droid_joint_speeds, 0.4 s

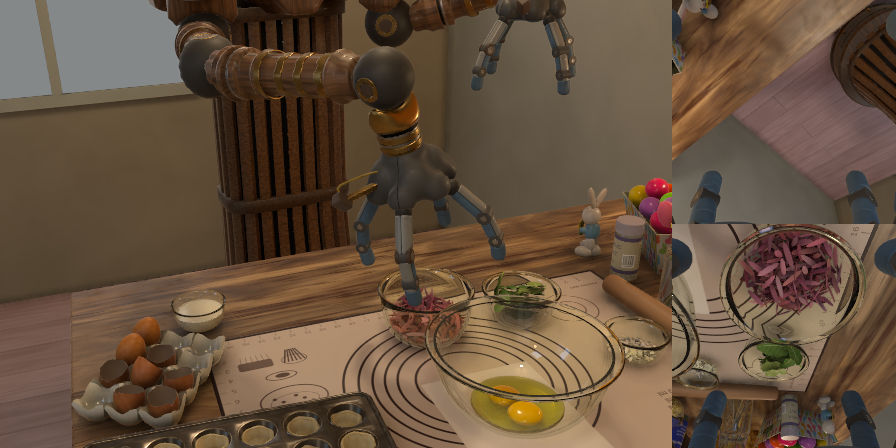R joints 19 92 -84 43 -78 88 70, 917 -137 147, 0 27 -96, -71 68 19, 183, tips 0 -102 179, 101 0 179, 0 101 179, -101 0 179. L joints 53 106 -72 104 -70 102 -34, 633 246 324, 0 0 -100, 0 -100 0, 195, tips 0 110 179, 110 0 179, 0 -110 179, -110 0 179. Torso joints 302. Camera 1759 -661 614, -84 37 -39, 41 91 -3

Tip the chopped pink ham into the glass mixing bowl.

[0.03, 0.00, 0.00, 0.04, 0.00, -0.01, 0.02, 0.08, 0.000, 0.009, 0.003, -0.007, 0.000, 0.002, 0.000, -0.007, 0.002, 0.007, 0.000, 0.002, 0.00, 0.00, 0.00, 0.00, 0.00, 0.00, 0.00, 0.00, 0.000, 0.000, 0.000, 0.000, 0.000, 0.000, 0.000, 0.000, 0.000, 0.000, 0.000, 0.000, 0.000]
